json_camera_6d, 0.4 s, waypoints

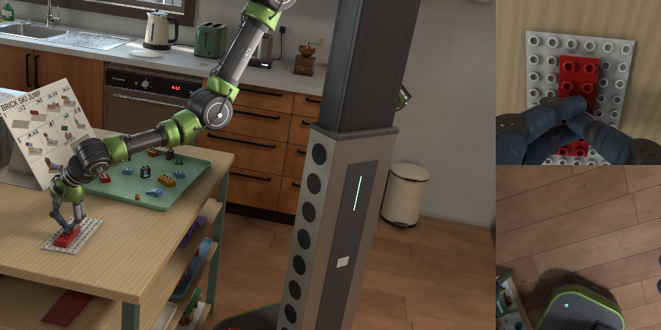R 525 -99 2306, -9 90 44, 91 25 -32, 126, tips 0 -75 146, 12 74 147, -12 74 147. L -494 172 1482, -13 92 37, -98 -17 8, 0, tips 0 -1 142, 12 -2 144, -12 -2 144. Base. Camera 814, 12 -92 -38
{"right": {"position": [0.525, -0.099, 2.306], "rotation": [0.394, -0.370, 0.841, 0.915, 0.247, -0.319], "gripper": 0.126, "thumb": [0.000, -0.075, 0.146], "index": [0.012, 0.074, 0.147], "middle": [-0.012, 0.074, 0.147]}, "left": {"position": [-0.494, 0.172, 1.482], "rotation": [-0.138, 0.356, -0.924, -0.982, -0.169, 0.081], "gripper": 0.000, "thumb": [0.000, -0.001, 0.142], "index": [0.012, -0.002, 0.144], "middle": [-0.012, -0.002, 0.144]}, "base": [0.000, 0.000, 0.000]}

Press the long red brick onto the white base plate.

{"right": {"position": [0.523, -0.100, 2.305], "rotation": [0.394, -0.373, 0.840, 0.915, 0.246, -0.320], "gripper": 0.126, "thumb": [0.000, -0.075, 0.146], "index": [0.012, 0.074, 0.147], "middle": [-0.012, 0.074, 0.147]}, "left": {"position": [-0.492, 0.169, 1.482], "rotation": [-0.140, 0.360, -0.922, -0.983, -0.164, 0.085], "gripper": 0.000, "thumb": [0.000, 0.000, 0.143], "index": [0.012, -0.002, 0.145], "middle": [-0.012, -0.002, 0.145]}, "base": [0.000, 0.000, 0.000]}
